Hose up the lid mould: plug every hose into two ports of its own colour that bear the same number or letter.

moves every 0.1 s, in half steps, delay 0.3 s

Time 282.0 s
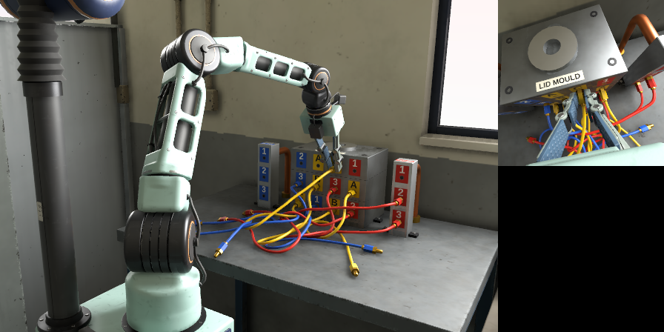C513 R561574573529586541582499443017e472501488

hold
R499498499
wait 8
R500500500500500500513
hold
hold
hold
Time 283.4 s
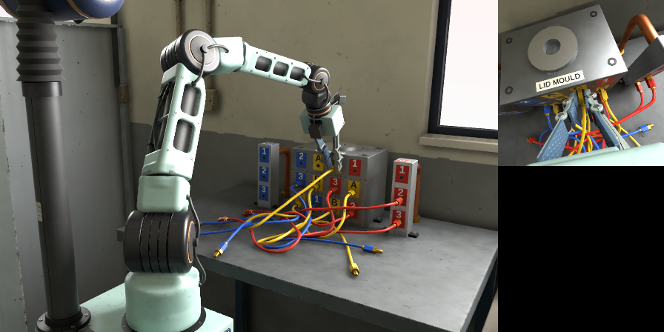C513 R561574573530586541582499443017e473502488

R498490496500494500500
R493472490499486501500
R485460489499476501500
R472464498500470500500
R458474507500466500504
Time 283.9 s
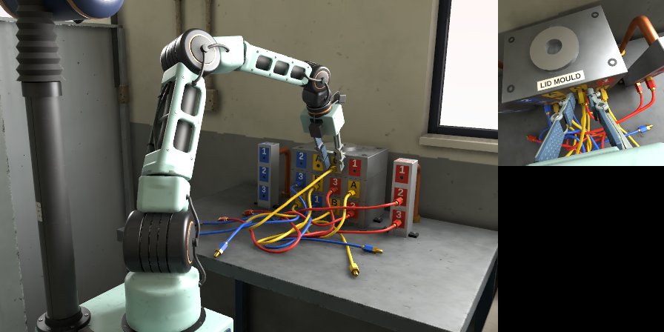C513 R560573572528586542584499446030e473501487

R444486514500462500500
R437498518500462500500
R429510521501462501500
R423522524499462501500
R422532526499462501500
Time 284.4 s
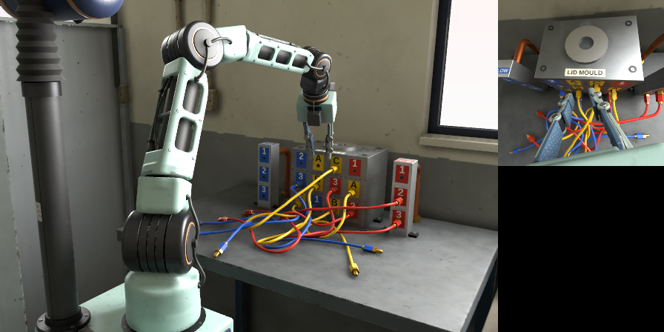C513 R550566573514587548597499474034e475498481

R419540529500462500500
R419546529500462500500
R422550529500462500500e495510520
R426556527500464503500
R429560524500464503500
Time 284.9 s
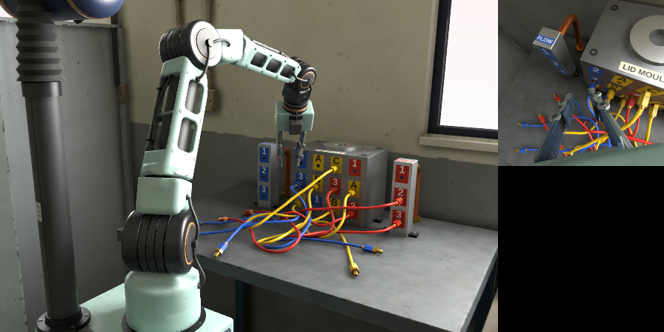C513 R528574580496587550600499510034e474497479

R437558521500462500500
R446560518500462500500
R455560513500462500500
R468558506500466500500
R479550502501470501500
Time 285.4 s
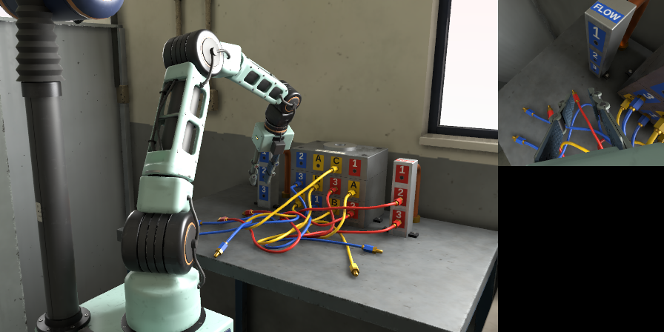C513 R509589587479587545590499544034e475501486

R489536500501478501500
R496516499
hold
hold
hold
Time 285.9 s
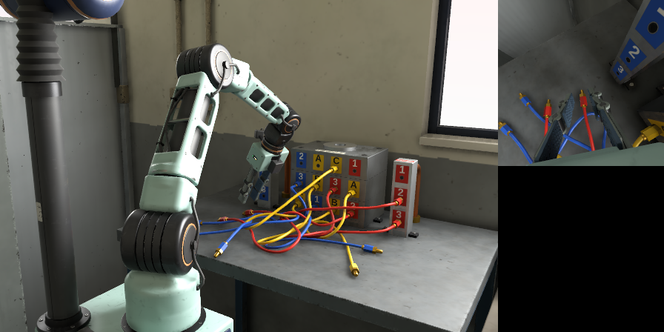C513 R502602588467587538575500566034e479507494

R501510499488502492500
R501518499478504483500
R499520501475506480500
R503516500478506480500e462518530
R503510497479506481500
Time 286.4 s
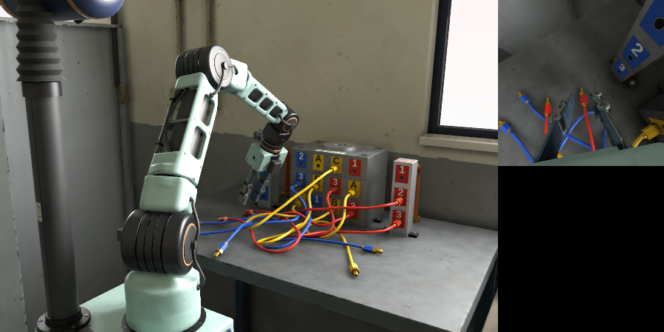C513 R502603588471590533576500565034e479507495

R501506499478506483500
R501506499478506483500
R500510500481504485500
R499520499488502492500
R501530499
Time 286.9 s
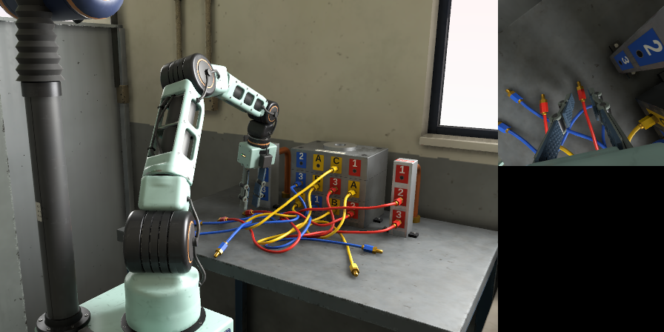C513 R503606588489598514579500561034e470512503

R501522499
R500508500
hold
hold
R500500500500500500466
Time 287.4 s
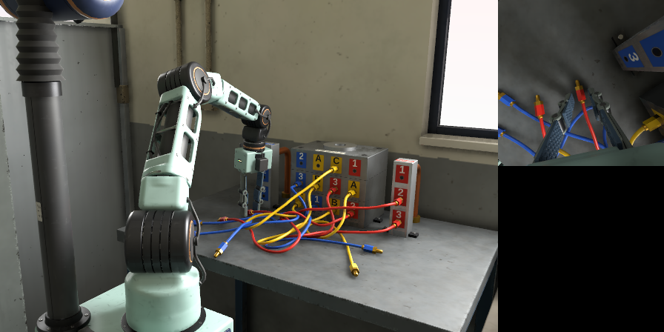C513 R503612587495600507580500560034e467517507

hold
hold
hold
hold
hold
hold
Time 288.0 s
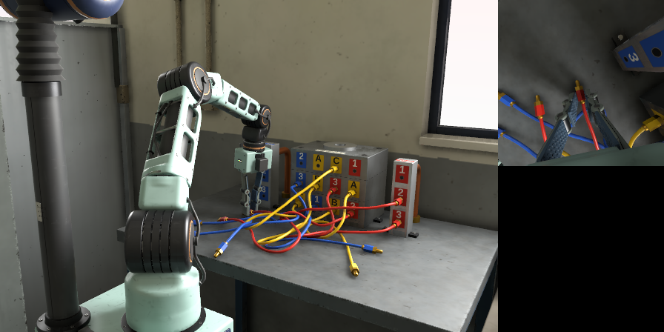C513 R503611587495600507580500560016e467517507

hold
hold
hold
R499492499503500503500
R498484496509502505500
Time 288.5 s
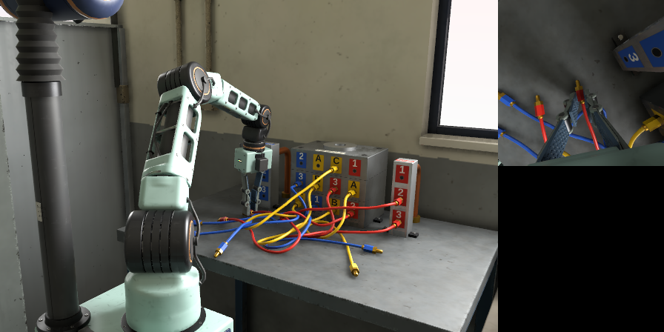C513 R503611587495600507580500560014e467517507

R500470492517504511500
R500458489523504516500
R501448484526506519500
R503446481526508519500
R510440477525512517500
R520438472520518513500
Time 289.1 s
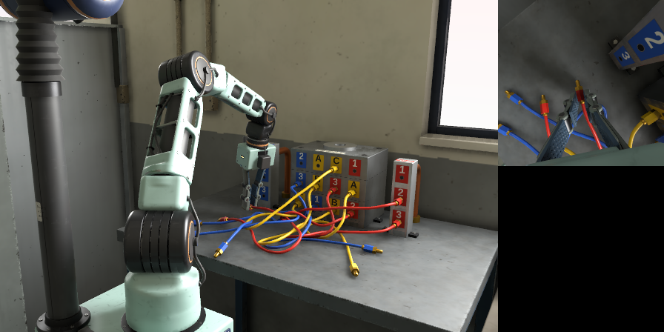C513 R503606586488597519581499558014e470510500

R530432468513524509500
R539430463509528505500e489470444
R545436460501530501500
R548442460497532500500
R554448460496532499500
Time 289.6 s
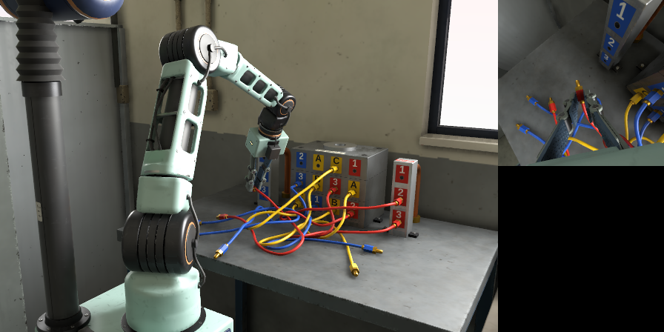C513 R507589579480589542589499545014e473498482

R554456460494532497500
R555468461493532499500
R558476458494534500500
R562480456497534500500
R565482456499532499500
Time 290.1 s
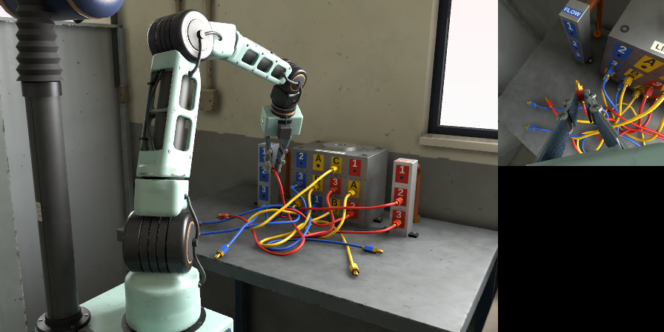C513 R520574569493589546598499517014e471493470

R568484456499532499500
R573488456499534499500
R575488457499532499500
R579490458499532499500
R583496460499530499500
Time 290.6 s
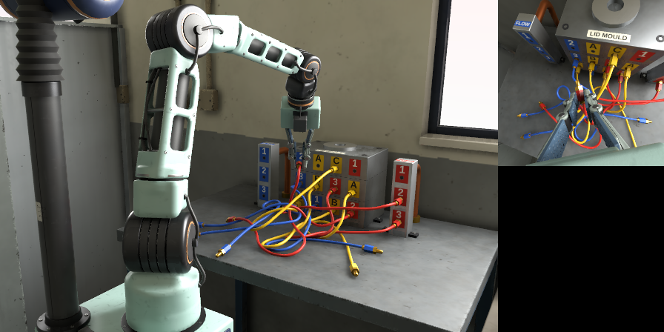C513 R537568557507590544599500486014e471491464

R585500461500528497500e511510526
R585504464500526497500
R583508465499522499500
R588512461499518499500
R582514458499514499500
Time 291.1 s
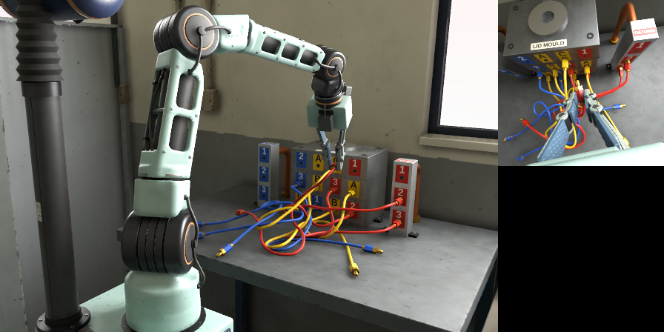C513 R559567546519589540591500458014e474492467

R579516453500508497500
R577516457500504497500
R573518486
R564520519
R545516533
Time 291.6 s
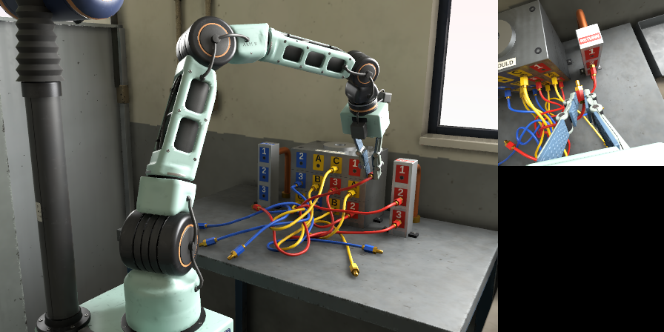C513 R581571536525590537583500444014e483497475

R527506530
R515500522
R512500516
R507498510
hold
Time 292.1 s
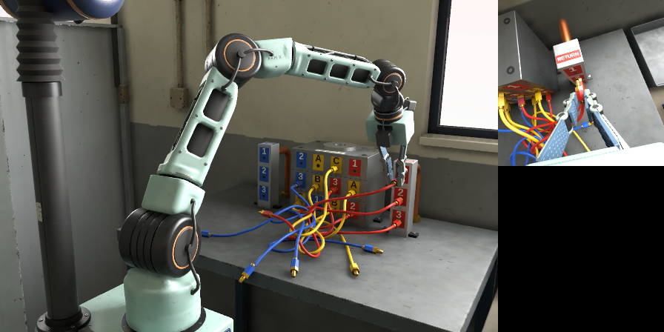C513 R594575539526590536582500443014e494504483

R501498501
hold
hold
hold
R502498504
